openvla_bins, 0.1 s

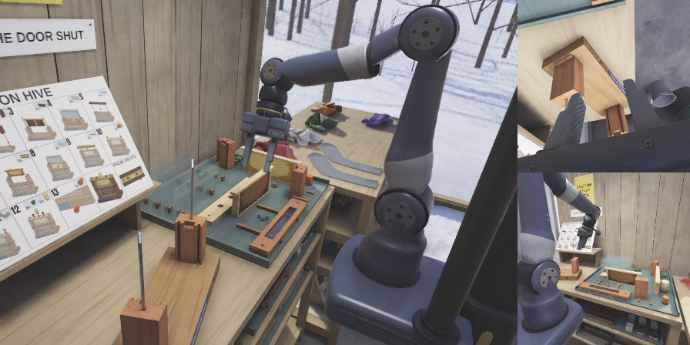R -6 -18 880, -24 97 3, 93 24 -28, 44. Base. Camera 639, 9 -90 -43

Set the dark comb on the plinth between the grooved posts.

129 122 150 136 132 127 102 128 128 128
